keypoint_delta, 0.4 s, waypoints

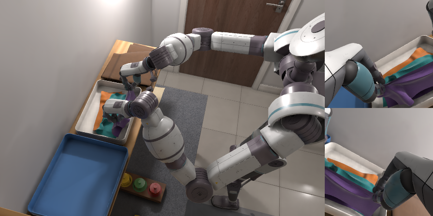R -126 1059 872, -17 99 -3, -96 -15 23, 0, tips 21 42 153, 29 57 153, 7 56 152. L -171 1057 690, -14 98 10, 96 16 -23, 0, tips 21 -42 152, 29 -58 153, 6 -56 151. Base. Camera 1522, 3 82 58, 100 -4 0

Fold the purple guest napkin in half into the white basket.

R498516500t503528490i500484493m499496498 L499516500t503474490i500518491m500504497 B500500500
